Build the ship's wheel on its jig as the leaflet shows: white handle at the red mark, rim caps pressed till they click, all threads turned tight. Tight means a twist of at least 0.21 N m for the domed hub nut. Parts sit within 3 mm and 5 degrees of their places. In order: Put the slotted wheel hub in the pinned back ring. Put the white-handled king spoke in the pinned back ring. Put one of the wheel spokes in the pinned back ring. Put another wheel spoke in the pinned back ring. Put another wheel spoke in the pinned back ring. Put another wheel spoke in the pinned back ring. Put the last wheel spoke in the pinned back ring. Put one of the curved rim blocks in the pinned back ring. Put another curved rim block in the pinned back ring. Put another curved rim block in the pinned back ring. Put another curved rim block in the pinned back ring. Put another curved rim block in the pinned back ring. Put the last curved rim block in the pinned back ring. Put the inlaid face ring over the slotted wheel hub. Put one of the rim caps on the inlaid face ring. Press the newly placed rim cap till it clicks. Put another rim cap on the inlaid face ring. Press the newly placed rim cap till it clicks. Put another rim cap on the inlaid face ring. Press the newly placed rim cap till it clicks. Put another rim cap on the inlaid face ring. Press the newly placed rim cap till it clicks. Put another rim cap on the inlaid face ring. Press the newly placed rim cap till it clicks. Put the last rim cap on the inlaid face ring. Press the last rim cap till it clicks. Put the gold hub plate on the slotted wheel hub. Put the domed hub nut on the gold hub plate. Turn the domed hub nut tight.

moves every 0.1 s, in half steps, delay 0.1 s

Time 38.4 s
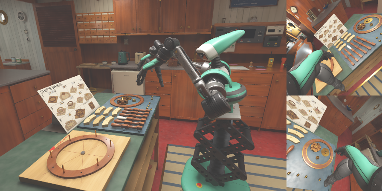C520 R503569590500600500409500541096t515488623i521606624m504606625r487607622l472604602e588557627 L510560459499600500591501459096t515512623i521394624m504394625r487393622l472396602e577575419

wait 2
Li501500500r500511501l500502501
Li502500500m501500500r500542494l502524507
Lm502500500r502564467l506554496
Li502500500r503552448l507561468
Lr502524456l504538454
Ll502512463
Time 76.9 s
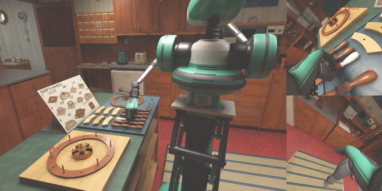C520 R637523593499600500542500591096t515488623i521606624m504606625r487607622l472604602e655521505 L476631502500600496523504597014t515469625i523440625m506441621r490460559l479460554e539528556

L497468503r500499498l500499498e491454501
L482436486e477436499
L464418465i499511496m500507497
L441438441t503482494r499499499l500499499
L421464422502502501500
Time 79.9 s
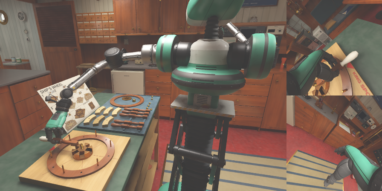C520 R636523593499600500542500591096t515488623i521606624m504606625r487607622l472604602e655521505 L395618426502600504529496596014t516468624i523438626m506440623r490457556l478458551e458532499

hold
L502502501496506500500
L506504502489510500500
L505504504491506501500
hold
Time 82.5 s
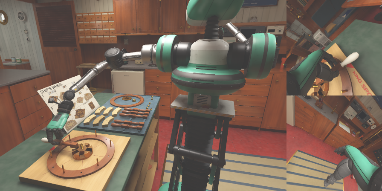C520 R636523593499600500542500591096t515488623i521606624m504606625r487607622l472604602e655521505 L395620426502600498533501594015t515469625i523439626m506440622r490457556l478458551e458533501

L502512501
L502516501
L502518501
L500516500t502481494i499509497m500507497
L501512498
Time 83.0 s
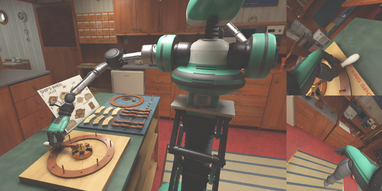C520 R636523593499600500542500591096t515488623i521606624m504606625r487607622l472604602e655521505 L395624426502600498533501594014t515470625i523440626m506440622r490457556l478458551e458534499

L501508498
L502508501
hold
hold
hold
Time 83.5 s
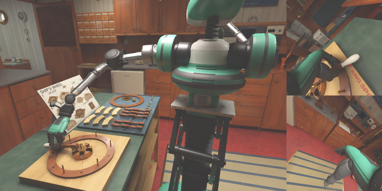C520 R637523593499600500542500591096t515488623i521606624m504606625r487607622l472604602e655521505 L395625426502600497533502594014t515469625i523440626m506440622r490457556l478458551e458535498

hold
hold
L500492500
L500476500
L498466499
L500466500
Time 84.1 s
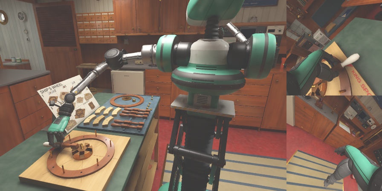C520 R636523593499600500542500591096t515488623i521606624m504606625r487607622l472604602e655521505 L395623426502600498533501594015t515469625i523440626m506440622r490457556l478458551e458534500

L502476501
hold
L500498500
hold
hold
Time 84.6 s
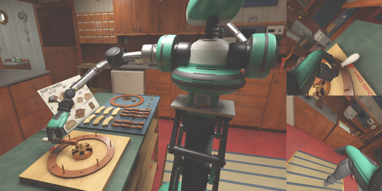C520 R636523593499600500542500591096t515488623i521606624m504606625r487607622l472604602e655521505 L396618426502600498533501594015t515469625i523440626m506440622r490457556l478458551e458532502

hold
hold
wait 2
L501500498505498504500
L501500496509494510500
L502498494509492514500
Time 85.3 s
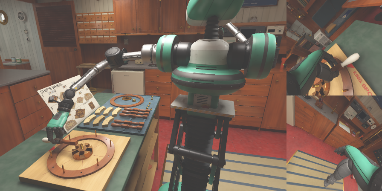C520 R636523593499600500542500591096t515488623i521606624m504606625r487607622l472604602e655521505 L395618426501600499533500595015t515469625i523440626m506440622r490457556l478458551e458532502

L504496495508492514500
hold
hold
hold
hold
hold
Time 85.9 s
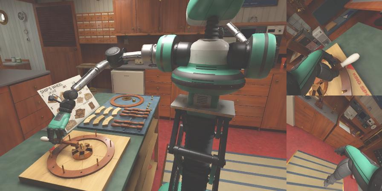C520 R636523593499600500542500591096t515488623i521606624m504606625r487607622l472604602e655521505 L396618426493600504528498596015t515469625i523440626m506440622r490457556l478458551e458532502

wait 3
L498502499502500501500
L496506500
L498508499
L500510500
L500512500
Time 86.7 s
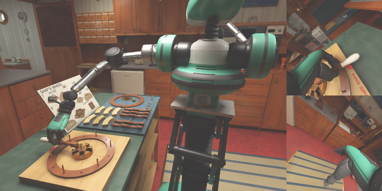C520 R636523593499600500542500591096t515488623i521606624m504606625r487607622l472604602e655521505 L395620426493600505528497596015t515469625i523440626m506440622r490457556l478458551e458532501

L500512500
L503512499
L503514499
L502516501
L502518501t503481494
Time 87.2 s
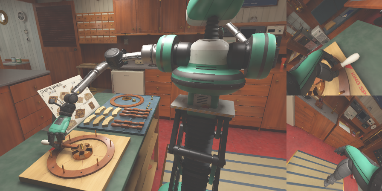C520 R636523593499600500542500591096t515488623i521606624m504606625r487607622l472604602e655521505 L395623426493600505528497596015t515469625i523440626m506440622r490457556l478458551e458533499

L501514498
L500508500
L500502500
hold
hold
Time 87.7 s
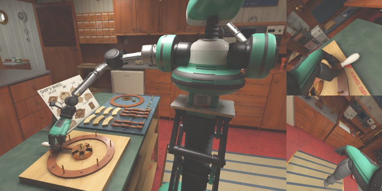C520 R636523593499600500542500591096t515488623i521606624m504606625r487607622l472604602e655521505 L395626426493600505528497596015t515469625i523440626m506440622r490457556l478458551e458534498

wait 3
L500498500
L502496501
hold
L499500502
hold
L500502500
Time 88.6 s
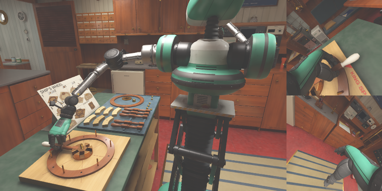C520 R636523593499600500542500591096t515488623i521606624m504606625r487607622l472604602e655521505 L395626426493600505528497596015t515469625i523440626m506440622r490457556l478458551e458534498

hold
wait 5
Lt501490498i500504499m500504499
Lt499500500i500501500m500501500
Lt500501500i500499500m500499500
Lt500501500i500498500m500498500
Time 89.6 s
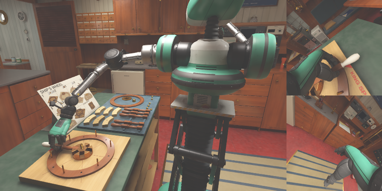C520 R636523593499600500542500591096t515488623i521606624m504606625r487607622l472604602e655521505 L395626426493600505528497596017t515471625i523439626m506440623r490457556l478458551e458534498

Lt500501500i500497500m500497500
Lt500502500i500497500m500497500
Lt500503500i500497500m500497500
Li500496500m500497501r500501504l500501503
Lt500501499m500498502
Lr500502507l501502506
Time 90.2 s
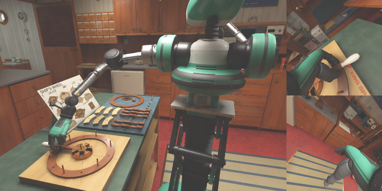C520 R636523593499600500542500591096t515488623i521606624m504606625r487607622l472604602e655521505 L395626426493600505528497596025t515474625i523434626m506435623r490457557l478458551e458534498

Lt500499499m500499501l500501503
Lm500499501r500499503l500500503
Lr500500502l500500502
Lr500500502
Lr500501502
L500482500l501500501
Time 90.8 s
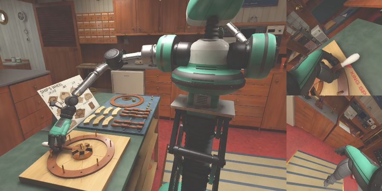C520 R636523593499600500542500591096t515488623i521606624m504606625r487607622l472604602e655521505 L395626426493600505528497596026t515474624i523433626m506433625r490459564l478460558e458534498

L502454501
L510432513
L528424532501500503500l500501501
L549440556502500505500
L569470576502500507500
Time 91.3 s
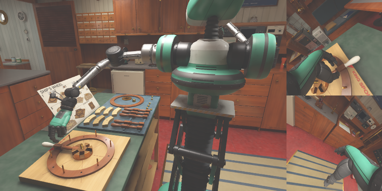C520 R636523593500600500542500591096t515488623i521606624m504606625r487607622l472604602e655521505 L398614429492600505528497596026t515474624i523432626m506433625r490459566l479460559e460530507

L583494590501498509500
L587506596503498510500
L588510594503498510500
L588512594505498510500
L587510596504498512500e582476575
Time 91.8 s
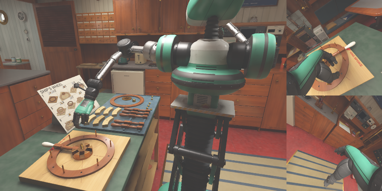C520 R636523593499600500542500591096t515488623i521606624m504606625r487607622l472604602e655521505 L418611452483598507527498596026t515474624i523432626m506433625r490459566l478461560e474520532

L587510596504498512500e597492576
L587510596504498512500
L588510594503498514500
L588510594503498514500
L586510593504498512500
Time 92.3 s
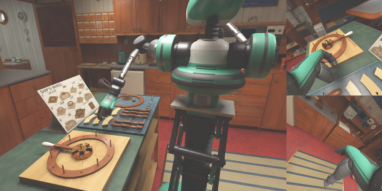C520 R636523593499600500542500591096t515488623i521606624m504606625r487607622l472604602e655521505 L441613477470595509526499597026t515474624i523432626m506433625r490459566l478461560e501517551

L585510595504498512500
L585512595503498510500
L583512595503498510500
L580510591503500510500
L565510577503500508500
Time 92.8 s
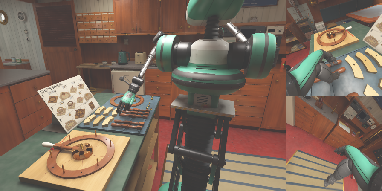C520 R636523593499600500542500591096t515488623i521606624m504606625r487607622l472604602e655521505 L464615501459591510524500597026t515474624i523432626m506433625r490459566l478461560e533510555

L543510549
L524510533502500501500
L517510524e532508495
L517508524499500502500e559524491
L519514522501500503500e567540487
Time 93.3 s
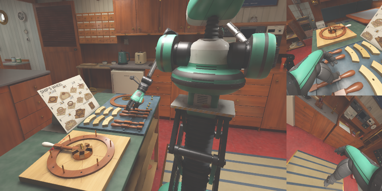C520 R636523593499600500542500591096t515488623i521606624m504606625r487607622l472604602e655521505 L475617514455589511524500597026t515474624i523432626m506433625r490459566l478461560e546507552

L516530519e562556490
Re500500500 L510536513e549560491
L504522506e524534494
L500508500e504508500
Le497496501
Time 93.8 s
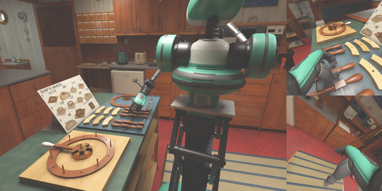C520 R637523593499600500542500591096t515488623i521606624m504606625r487607622l472604602e655521505 L479624518454588511524501597026t515474624i523432626m506433625r490459566l478461560e560519550

hold
hold
hold
hold
L500500500
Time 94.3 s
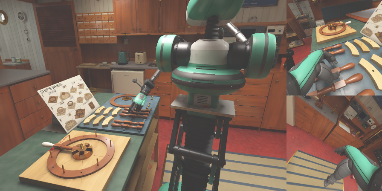C520 R636523593499600500542500591096t515488623i521606624m504606625r487607622l472604602e655521505 L478624518455588511524500597026t515474624i523432626m506433625r490459566l478461560e560518550

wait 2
L501508496e510514497
L503518493e515530495
L502524494e513538494
L501526498e510536495
L500522500e510528495
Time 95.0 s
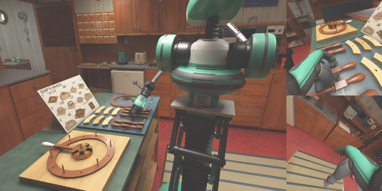C520 R636523593499600500542500591096t515488623i521606624m504606625r487607622l472604602e655521505 L479628517454588511524500597026t515474624i523432626m506433625r490459566l478461560e562523549

L500518500e505520498
L500512500e501516498
L500508500e500508500
Le498506499
hold
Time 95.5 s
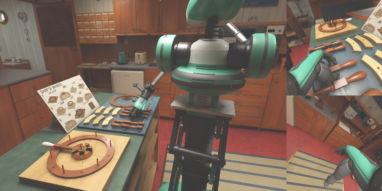C520 R636523593499600500542500591096t515488623i521606624m504606625r487607622l472604602e655521505 L479632518455588511524500597026t515474624i523432626m506433625r490459566l478461560e564529548

hold
Lt500498500i500504499m500503500
Lt500496500i500507499m500505500
Li500506500m500505500
Lt500496500i500504500m500505500
Lt500501500i500499500m500505500
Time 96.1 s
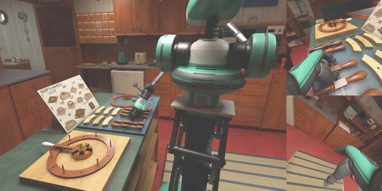C520 R636523593499600500542500591096t515488623i521606624m504606625r487607622l472604602e655521505 L479632518455588511524500597018t515471624i524438626m506437625r490459566l478461560e564529548

Lt500499500i500501500m500501500
Lt501492498i500504499m500503498r500500499l501500499
Lt502484496i499508498m500505497r500500497l501500497
Lt502481494i499509497m499508496
Lr500500497
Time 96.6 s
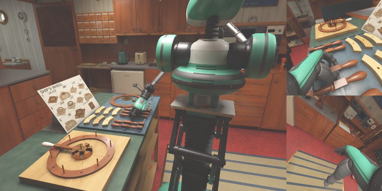C520 R636523593499600500542500591096t515488623i521606624m504606625r487607622l472604602e655521505 L479632518455588511524500597015t515469624i524439625m507439625r490460564l479461558e564529548

Li498510497m499509496r500500497l501499497
hold
Lr500500497
Lr500499497l500500498
hold
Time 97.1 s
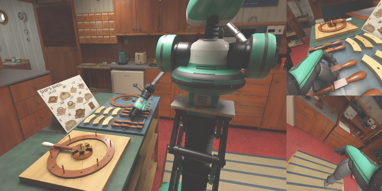C520 R636523593499600500542500591096t515488623i521606624m504606625r487607622l472604602e655521505 L479632518455588511524500597015t515469624i523440625m506439625r490460560l479460554e564529548

L501496498
L499472497m500508497r500499498l500499498e494468504
L498444495500498500500e489436506
L488424480500494500500e470418510
L477420461500492500500t501483494r499499499l500499499e453418510
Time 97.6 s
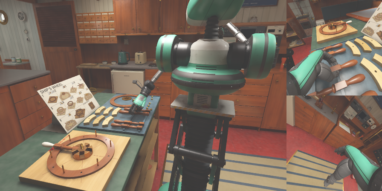C520 R636523593499600500542500591096t515488623i521606624m504606625r487607622l472604602e655521505 L478624517455588511523500597015t515469624i523440626m506439625r490458557l479459551e562522549

L458440432500486500500e426444520
L444470407498482499500
L437484398499478502500
L434492395499476502500
L434494395497472501500
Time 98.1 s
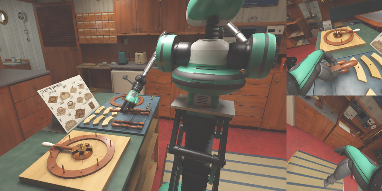C520 R636523593499600500542500591096t515488623i521606624m504606625r487607622l472604602e655521505 L465613496454589504508500600014t515469624i523440625m506439625r490458556l478459551e538510555

L435492396497470501500
L435492396499470502500
L436492394500470500500
L435494396498468499500
L435494396497468501500
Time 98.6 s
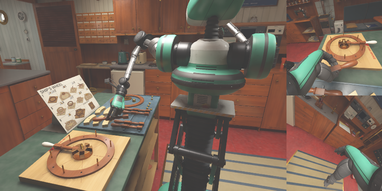C520 R636523593499600500542500591096t515488623i521606624m504606625r487607622l472604602e655521505 L448611467455589490480501598014t515469624i523440625m506439625r490457556l478459551e499510549

L435492397497468501500
L435492396498468499500
L435492396498470499500
L435494396500470500500
L435494397499472502500
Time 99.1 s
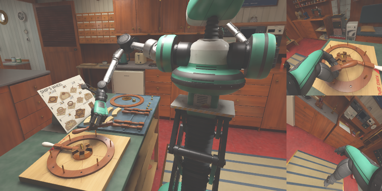C520 R636523593499600500542500591096t515488623i521606624m504606625r487607622l472604602e655521505 L430610439461589476453502588014t515469624i523440625m506439625r490457556l478459551e473515530

L435494397497472501500
L435492397498474499500
L435492397500478500500
L438494401500482500500
L442498407500484500500
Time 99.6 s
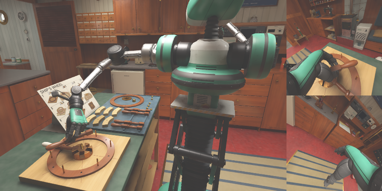C520 R636523593499600500542500591096t515488623i521606624m504606625r487607622l472604602e655521505 L413609411468589467433503574014t515469624i523440625m506439625r490457556l478459551e460530509

L451512421499490502500e485546395
L461528440499496502500
L477540465
L492544488
L496528500
